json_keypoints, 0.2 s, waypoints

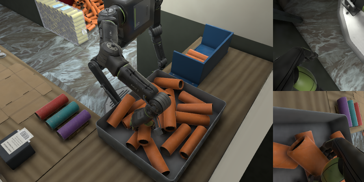R 470 -509 884, 6 35 -94, -81 -54 -25, 46, tips 16 15 124, 21 76 125, 4 77 125, -13 78 122, -27 74 109. L 37 343 355, -68 15 -72, -73 -9 67, 96, tips 15 12 123, 21 -106 124, 4 -106 125, -13 -107 122, -28 -104 102. Base. Camera 774 -975 1685, -42 56 -71, 81 59 -1
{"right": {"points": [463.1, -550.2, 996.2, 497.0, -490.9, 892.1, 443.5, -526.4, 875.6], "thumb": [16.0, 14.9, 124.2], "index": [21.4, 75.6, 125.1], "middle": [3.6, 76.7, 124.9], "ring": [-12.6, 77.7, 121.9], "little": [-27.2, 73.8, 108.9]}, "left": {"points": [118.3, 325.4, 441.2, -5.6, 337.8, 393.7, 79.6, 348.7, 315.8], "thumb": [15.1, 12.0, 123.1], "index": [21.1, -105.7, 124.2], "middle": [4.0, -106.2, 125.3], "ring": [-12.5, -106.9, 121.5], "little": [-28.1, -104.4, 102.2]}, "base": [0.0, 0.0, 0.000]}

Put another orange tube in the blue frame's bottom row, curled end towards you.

{"right": {"points": [466.6, -541.5, 1023.8, 490.9, -485.3, 917.4, 450.7, -515.4, 904.9], "thumb": [15.0, 31.8, 121.7], "index": [20.3, 65.6, 123.5], "middle": [4.1, 70.1, 123.9], "ring": [-12.0, 74.7, 120.9], "little": [-27.2, 72.3, 108.9]}, "left": {"points": [118.3, 325.3, 441.4, -5.6, 337.8, 394.0, 79.6, 348.7, 316.0], "thumb": [15.0, 12.0, 123.1]}, "base": [0.0, -0.2, -0.001]}
